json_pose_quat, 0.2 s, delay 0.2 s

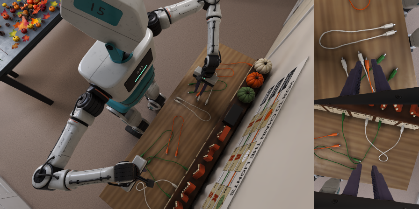R 368 -370 232, 6 0 -100, 0 -100 0, 26. L 383 191 63, -2 -27 -96, -100 6 0, 26. Base. Camera 482 -269 1123, -24 23 -94, 84 53 -9
{"right": {"position": [0.368, -0.370, 0.232], "rotation": [0.000, -0.999, 0.001, -0.032], "gripper": 0.026}, "left": {"position": [0.383, 0.191, 0.063], "rotation": [0.098, 0.678, -0.723, 0.092], "gripper": 0.026}, "base": [0.000, 0.000, 0.000]}

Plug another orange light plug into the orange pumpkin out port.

{"right": {"position": [0.368, -0.371, 0.232]}, "left": {"position": [0.372, 0.158, 0.025], "rotation": [0.096, 0.683, -0.719, 0.088], "gripper": 0.020}}
